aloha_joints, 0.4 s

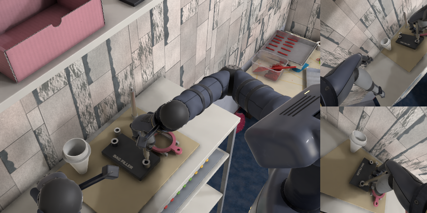R joints 60 48 -57 132 42 -110 83, 464 -197 132, 0 0 -100, 94 -33 0, 9, tips 15 32 124, 22 54 126, 4 58 125, -12 50 122, -28 51 109. L joints 96 46 -71 113 83 -78 33, 507 111 271, 0 0 -100, -82 58 0, 96, tips 15 12 123, 21 -106 124, 4 -106 125, -13 -107 122, -28 -104 102. Torso joints 690. Camera 139 416 1032, 28 -63 -73, -93 -37 -3
[1.670, 0.808, -1.247, 1.975, 1.440, -1.358, 0.578, 1.00, 0.015, 0.012, 0.123, 0.021, -0.106, 0.124, 0.004, -0.106, 0.125, -0.013, -0.107, 0.122, -0.028, -0.104, 0.102, 1.051, 0.829, -0.996, 2.312, 0.737, -1.927, 1.448, 0.09, 0.015, 0.032, 0.124, 0.022, 0.054, 0.126, 0.004, 0.058, 0.125, -0.012, 0.050, 0.122, -0.028, 0.051, 0.109, 0.690]

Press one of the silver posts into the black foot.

[1.670, 0.808, -1.247, 1.976, 1.441, -1.358, 0.578, 1.00, 0.015, 0.012, 0.123, 0.021, -0.106, 0.124, 0.004, -0.106, 0.125, -0.013, -0.107, 0.122, -0.028, -0.104, 0.102, 1.081, 0.838, -1.091, 2.302, 0.710, -1.883, 1.488, 0.00, 0.016, 0.044, 0.121, 0.021, 0.047, 0.123, 0.005, 0.054, 0.123, -0.012, 0.050, 0.122, -0.028, 0.051, 0.109, 0.689]
